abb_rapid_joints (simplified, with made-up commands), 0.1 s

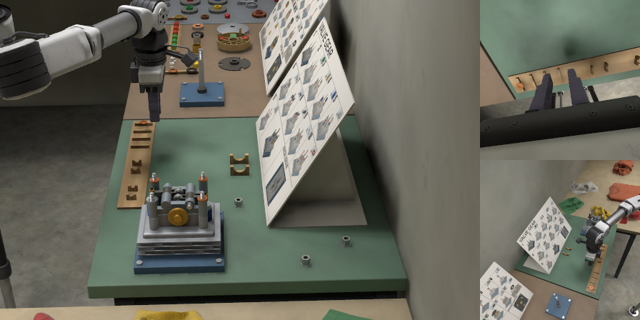R joints 69 108 -80 132 -70 85 63, 583 1 99, 0 0 -100, 0 -100 0, 26. Torso joints 583. Base. Camera 749 -1532 890, 1 86 -51, 100 -2 -1
MoveAbsJ [69.1,108.4,-80.2,132.0,-69.9,85.0,63.3], v10, fine, tool0;
g_MoveTo 25.7;
Set_torso [583.2];
Set_base [0.0,0.0,0.0];

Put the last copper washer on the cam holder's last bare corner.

MoveAbsJ [62.0,109.2,-83.0,135.2,-71.4,81.2,72.6], v400, fine, tool0;
Set_base [0.0,0.1,0.0];
